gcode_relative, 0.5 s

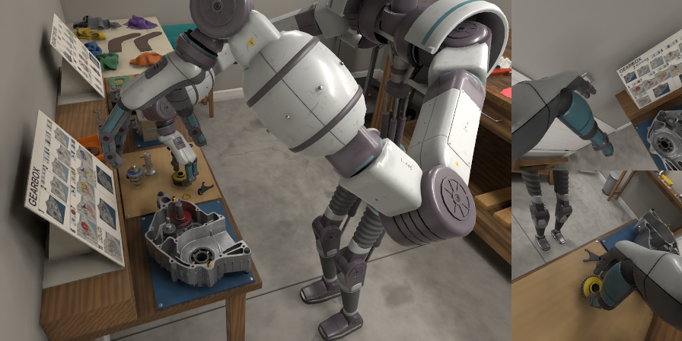R 622 -219 43, 9 -20 -97, -41 88 -22, 49, tips 22 23 153, 29 93 155, 6 92 154. L 729 302 521, 0 0 -100, -100 0 0, 119, tips 22 14 152, 30 -130 154, 6 -130 154. Base. Camera 773 870 895, -29 -74 -61, -94 35 3

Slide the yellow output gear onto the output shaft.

T1 G91 G1 X0.2 Y-0.2 Z-10.8 A0.0 B0.0 C0.0 S49.1
